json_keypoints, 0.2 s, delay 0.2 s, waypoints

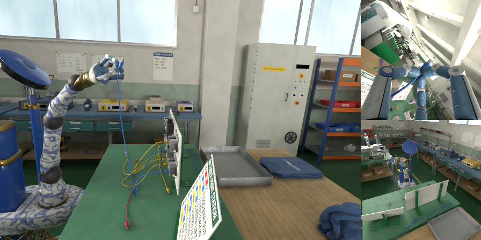R 505 -336 627, 80 -52 30, -60 -64 48, 6, tips 0 -10 132, 10 6 131, -9 6 132. Base. Camera 627 -1219 647, 13 96 -24, 99 -12 4
{"arm": {"points": [409.5, -273.4, 590.9, 512.8, -327.9, 621.2, 497.2, -344.4, 633.6], "thumb": [0.0, -10.3, 132.2], "index": [10.4, 5.8, 131.2], "middle": [-8.9, 5.8, 132.5]}, "base": [0.0, 0.0, 0.000]}

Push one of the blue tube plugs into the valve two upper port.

{"arm": {"points": [441.3, -244.2, 593.1, 548.1, -290.8, 624.3, 535.8, -306.2, 635.0], "thumb": [0.0, -9.4, 130.7], "index": [10.2, 5.7, 131.3], "middle": [-6.9, 3.9, 131.1]}, "base": [0.0, 0.1, 0.000]}
